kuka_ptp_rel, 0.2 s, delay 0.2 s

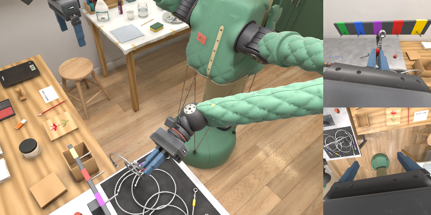R joints 131 29 -106 85 -56 98 -126, 777 -87 513, 0 0 -100, 0 -100 0, 110. L joints -39 127 33 122 21 -49 -90, 839 345 307, 95 4 -31, -5 -96 -28, 9. Torso joints 578. Camera 1014 601 915, -45 -49 -75, -74 67 0

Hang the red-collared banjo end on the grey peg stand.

R: PTP_REL {A1 -0.05, A2 0.04, A3 -0.03, A4 0.13, A5 -0.05, A6 -0.11, A7 0.05}
L: PTP_REL {A1 -2.65, A2 0.83, A3 0.62, A4 -1.19, A5 -7.23, A6 -0.37, A7 -1.77}
L: GRIP(0.0)
SET_torso({t1 1.5})
